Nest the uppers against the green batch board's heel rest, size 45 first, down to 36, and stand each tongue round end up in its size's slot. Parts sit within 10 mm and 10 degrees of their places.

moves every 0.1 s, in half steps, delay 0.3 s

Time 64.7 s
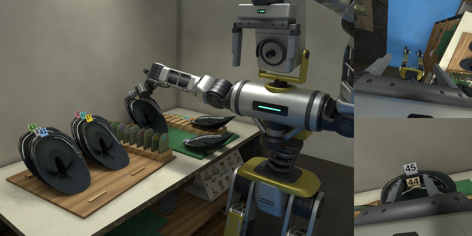C518 R444608676436557552563500578052e483558577 L547527418500600500423500563110e610502436

R509480493
R503490497
hold
R500500500
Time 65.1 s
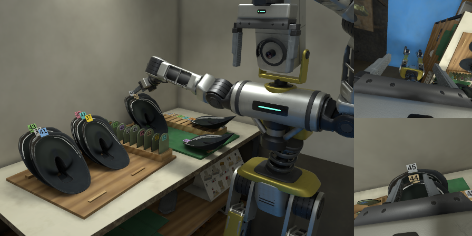C518 R449600672436557552563500578052e481552573 L547527418500600500423500563110e610502436

hold
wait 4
Re493518497
Re489528495
Re491528496
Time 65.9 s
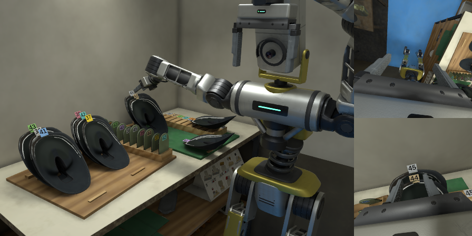C518 R449598671436557552563500578052e481551572 L547527418500600500423500563110e610502436

Re493526497
Re494526499
Re494522498
Re496524500
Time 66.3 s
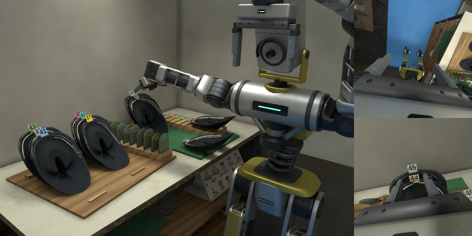C518 R449598671436557552563500578052e480555572 L547527418500600500423500563110e610502436

hold
Re496520498
hold
Re497522501
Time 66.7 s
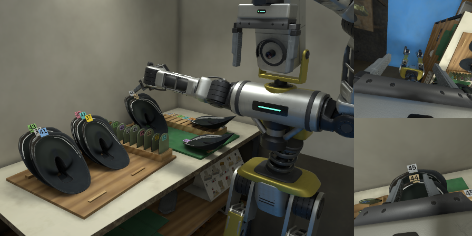C518 R449598671436557552563500577052e478561571 L547527418500600500423500563110e610502436

hold
hold
hold
R490500478500498500500e488502477
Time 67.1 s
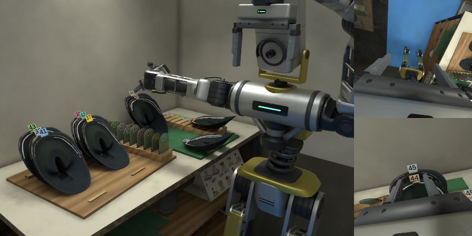C518 R449598671436557552563500577052e478564571 L547527418500600500423500563110e610502436

R481500454
R469498430
R462498416498498499500
R457498407499498497500
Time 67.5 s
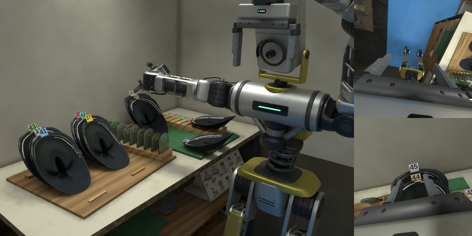C518 R448598668436557551563500578052e477565569 L547527418500600500423500563110e610502436

R455500402499498497500
R454500399
R456498400498498499500
R456498400
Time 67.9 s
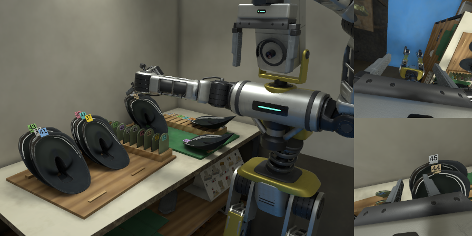C518 R440598650436557551562500579052e470563553 L547527418500600500423500563110e610502436

R456500400499498497500
R456500400499496497500
R455498402
R455498402498498499500
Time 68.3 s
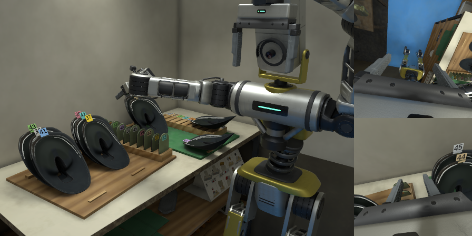C518 R431598628435558550561500579052e468561532 L547527418500600500423500563110e610502436

R454498399498498499500
R454500399498498499500e531488424
R456500400499498497500
R456498400499498497500
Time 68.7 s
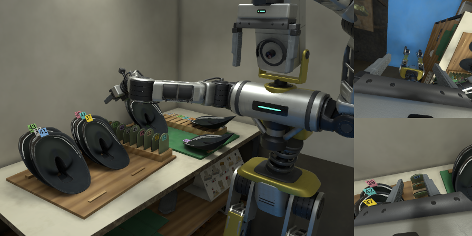C518 R421597607435559548559500581052e471560512 L547527418500600500423500563110e610502436

R456498400498498499500
R454498399498496499500e532494451
R454498399e532490457
R456498400
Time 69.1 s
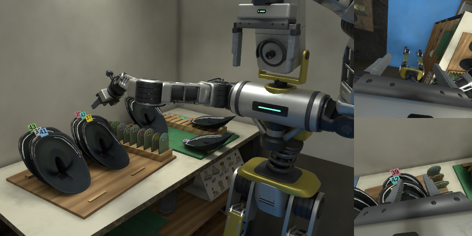C518 R412597585435560547558500581052e479559496 L547527418500600500423500563110e610503436

R456500400498498499500
R456500400
R456498400498498499500
R456498400498498499500
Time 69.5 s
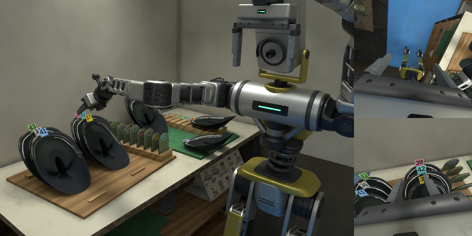C518 R402597563435561545557500582052e486558486 L547527418500600500423500563110e610502436

R455500402499498497500
R455500404498498499500
R454502410498498499500
R456510435
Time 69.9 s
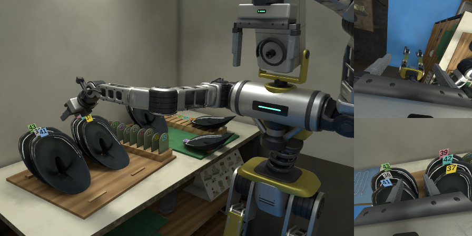C518 R393596542434562544555500583052e490562481 L547527418500600500423500563110e610502436

R459516463
R468516484
R480514496
R491506500499498502500
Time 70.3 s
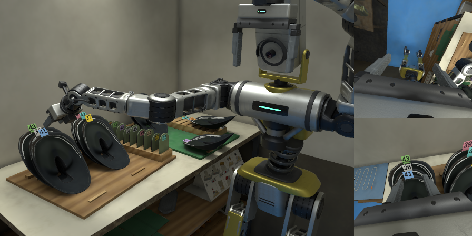C518 R383598525435562543555500584052e489568481 L547527418500600500423500563110e610502436

hold
hold
hold
hold
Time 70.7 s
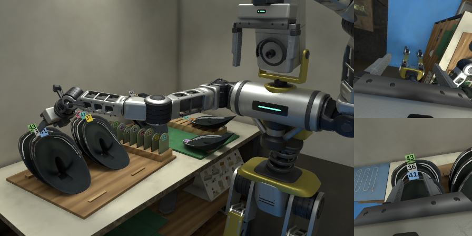C518 R380600524434562542554500584052e486571485 L547527418500600500423500563110e610502436

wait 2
R486512507
R474526515501500498500
R471530522
R473526517
R482518512
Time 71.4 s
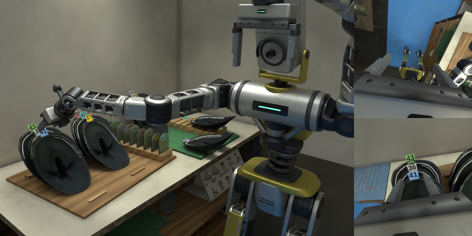C518 R379601524434562542554501584052e485571486 L547527418500600500423500563110e610502436

R488512508
hold
hold
R500500500
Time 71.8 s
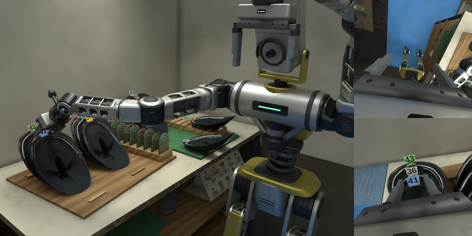C518 R373606528435563542554500584052e480574492 L547527418500600500423500563110e610502436

R500500500500500500460
R500500500500500500460
R500500500500500500462
hold
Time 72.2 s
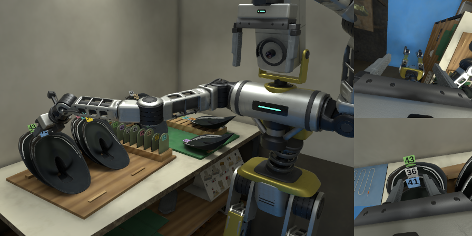C518 R372607528435563542554500584052e480574493 L547527418500600500423500563110e610502436

R505488498
R515466491
R535448494497500497500
R559444506496502494500
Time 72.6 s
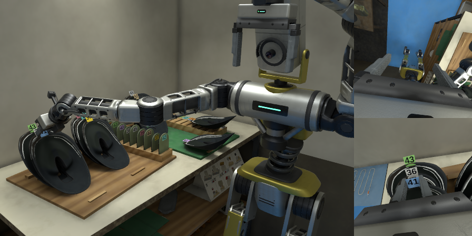C518 R372607528435563542554500584031e480574493 L547527418500600500423500563110e610502436

R578456525493502491500
R590478544490502487500
R597492558487502484500
R600500561488504482500
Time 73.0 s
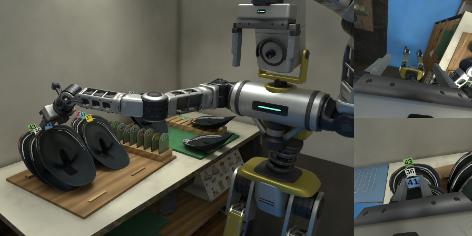C518 R380598528436565541554500584031e484568486 L547527418500600500423500563110e610502436

R600500561488504482500
R600500561488502482500
R600500561488502482500e513442510
R600500561488502482500e509446515
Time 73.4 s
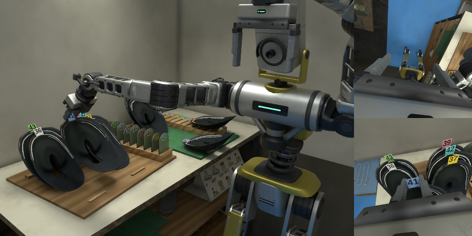C518 R400595539443574537556501583031e492556480 L547527418500600500423500563110e610502436

R600500561488502482500e504448521
R600502561490502483500e500454526
R598508560487504484500e495456533
R598514560487504484500e490460539
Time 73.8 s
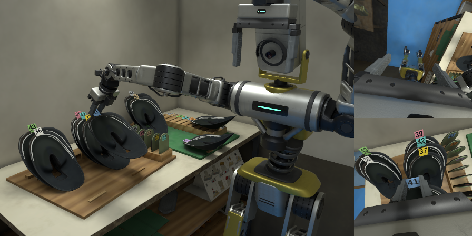C518 R418595550452582531557502582031e495544482 L547527418500600500423500563110e610502436

R598522560488502482500e485464546
R597526558490502483500
R595528557489502484500
R597528558489502484500
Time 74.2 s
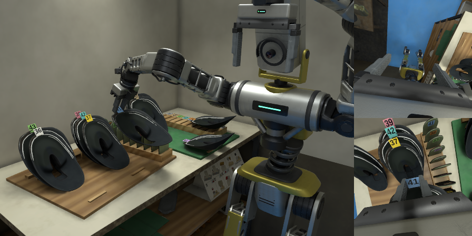C518 R442596565464590523558502581031e494534488 L547527418500600500423500563110e610502436

R597528558487502484500
R595528557487502484500
R595530557490502483500
R597530558490502483500
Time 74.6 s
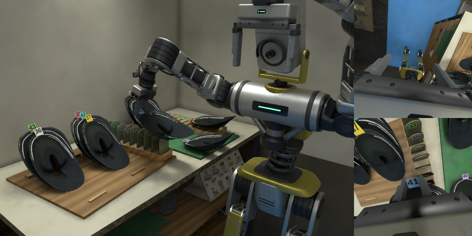C518 R463602577475596516559502581031e490528500 L547527418500600500423500563110e610502436

R597528558489504484500
R595526557489504484500
R596526555489502484500
R596528555490502483500
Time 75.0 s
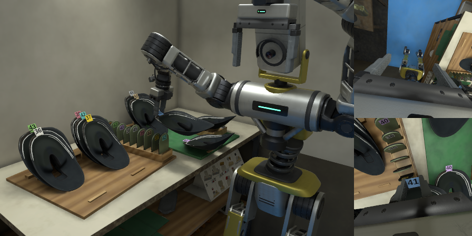C518 R481607588486599509560501580031e483526519 L547527418500600500423500563110e610502436

R595530557490502483500
R593534556489502484500
R576552546490502487500
R547578533495500491500
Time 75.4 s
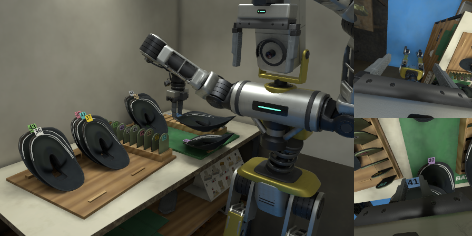C518 R502613600497600501562501579031e480529541 L547527418500600500423500563110e610502436

R519586521498500495500
R498574514
R489552510
R490532509
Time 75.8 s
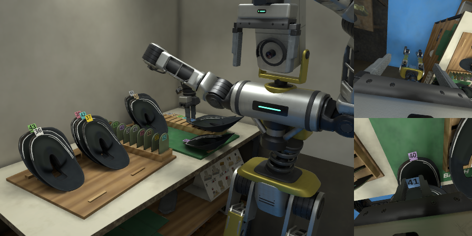C518 R521626612508599493563501578031e480539562 L547527418500600500423500563110e610502436

R493518506
hold
hold
hold
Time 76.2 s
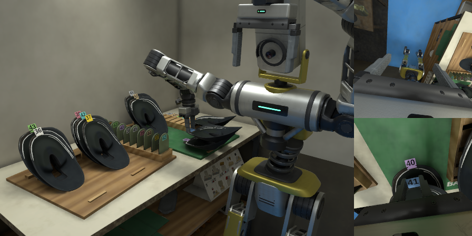C518 R520638614509599492563500578031e481545568 L547527418500600500423500563110e610502436

hold
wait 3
R497512503499500497500
R494524504
R496526505499500497500
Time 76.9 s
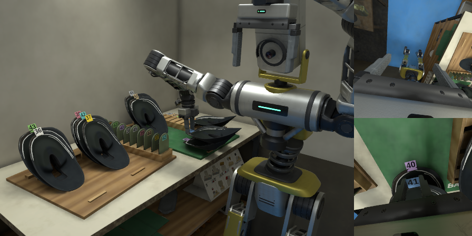C518 R519639614509599493563500578031e481545568 L547527418500600500423500563110e610502436

R496520505499500497500
R497512503
R497508503500498500500
R497506503
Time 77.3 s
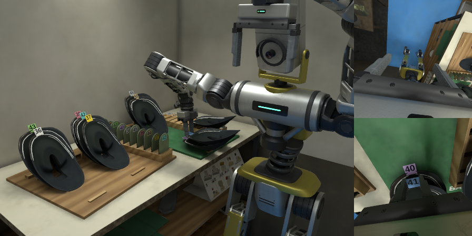C518 R519643615510599492563500578031e481547570 L547527418500600500423500563110e610502436

R497506501503500503521
R497504501
hold
hold
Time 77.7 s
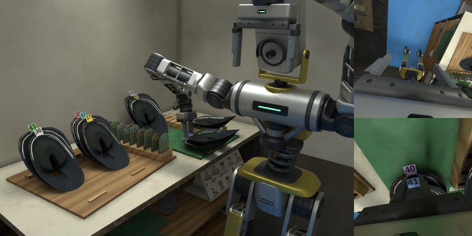C518 R518644615513599490563500578031e481549570 L547527418500600500423500563110e610502436

hold
hold
R497474503
R492448503
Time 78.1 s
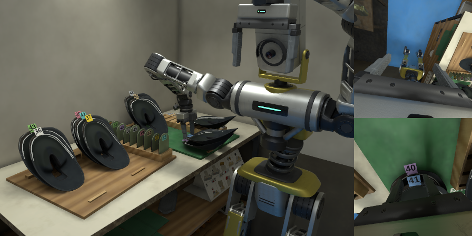C518 R518645615511599491563500578052e481549571 L547527418500600500423500563110e610502436

R479428493501498503500
R462422481504498506500
R439434465507498509500
R419452450510500513500
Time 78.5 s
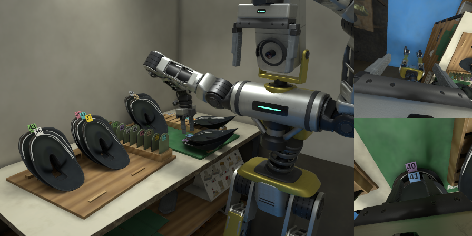C518 R517638616511599492563500578052e480546568 L547527418500600500423500563110e610502436

R411462444511498516500
R409466443511498516500
R408468440511498516500
R406472440511498516500
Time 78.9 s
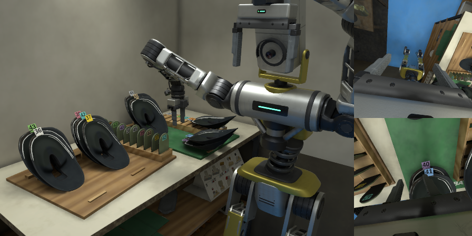C518 R502625607502600498562500579052e480534553 L547527418500600500423500563110e610502436

R406476440510498517500
R406480440510498517500
R406482440513500516500
R404482439513498516500
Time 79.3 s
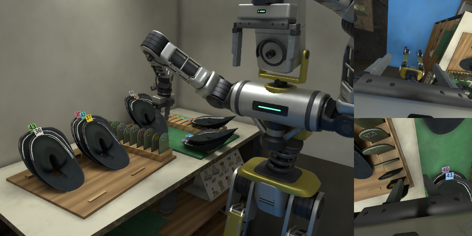C518 R482618594491599506560501580052e482525533 L547527418500600500423500563110e610502436

R404482439510498517500
R404482439510498517500
R404482439512498518500
R405482437512498518500
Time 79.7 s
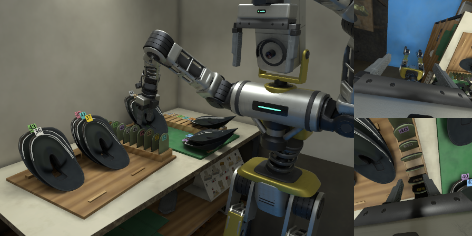C518 R462614581479597515559501581052e486524514 L547527418500600500423500563110e610502436

R406482440513498516500
R406482440511498516500
R404482439510498517500
R404482439512498518500e509536460
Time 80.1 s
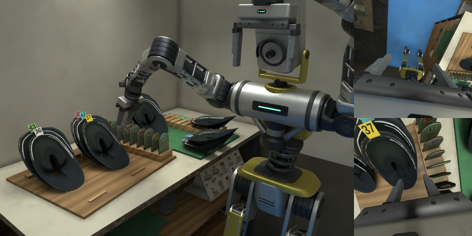C518 R442610568466591523558501581052e490528499 L547527418500600500423500563110e610502436

R404480439513498516500
R407480438513498516500
R407480438512498518500
R407480438512498518500
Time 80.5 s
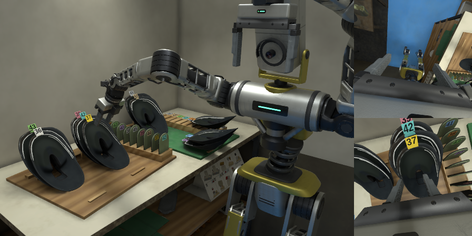C518 R424607556457585529557501582052e492536489 L547527418500600500423500563110e610502436

R404480439512496518500
R404482439510496517500
R406482441510498517500
R409486448511500516500
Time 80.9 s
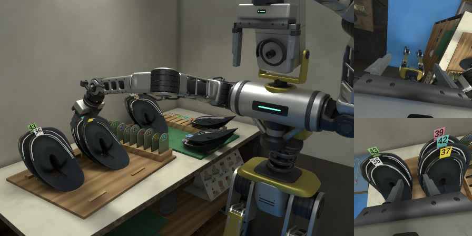C518 R401602541445575537556501583052e492548483 L547527418500600500423500563110e610502436

R421496466510498513500
R439508484507498509500
R459510500
R474508504
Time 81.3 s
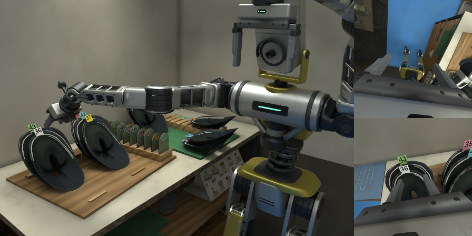C518 R383599529437566541555500584052e487562485 L547527418500600500423500563110e610502436

R488504503
hold
hold
hold
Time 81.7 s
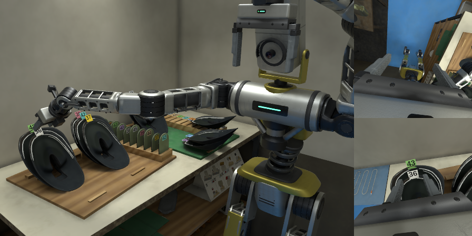C518 R374601527435563542554500584052e481568491 L547527418500600500423500563110e610502436

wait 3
R487512510
R475524517
R470528524
R472526518
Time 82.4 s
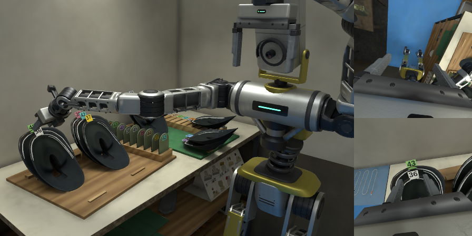C518 R373601528434562542554500584052e480568492 L547527418500600500423500563110e610502436

R479518513
R486512507
R494506504
hold
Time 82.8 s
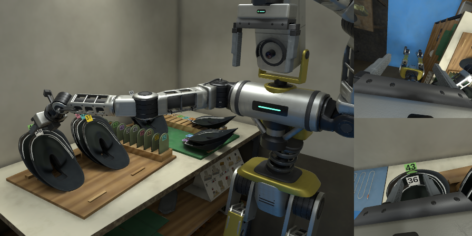C518 R367607532435563542554500584052e475572501 L547527418500600500423500563110e610502436

hold
R500500500500500500460
R500500500500500500460
R500500500502500501465
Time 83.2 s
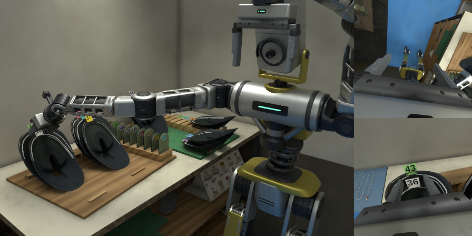C518 R366608533434562542554500584052e474573504 L547527418500600500423500563110e610502436

hold
R501496498500500500500
R509478495
R521460487498500499500
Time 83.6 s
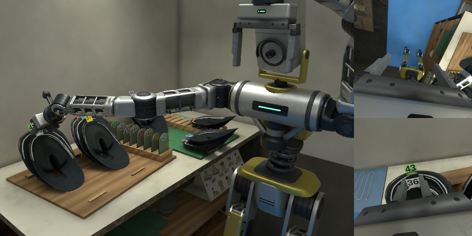C518 R366608533434562543554500584031e474573504 L547527418500600500423500563110e610502436

R544464480493500491500
R564484478489500480500
R572516481483500473500
R570544485480502470500
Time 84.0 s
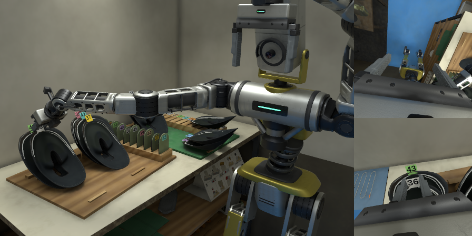C518 R369603531435563542554500584031e476570500 L547527418500600500423500563110e610502436

R568558488479502467500
R568560488478500464500
R569558486478500466500
R571556487479500467500
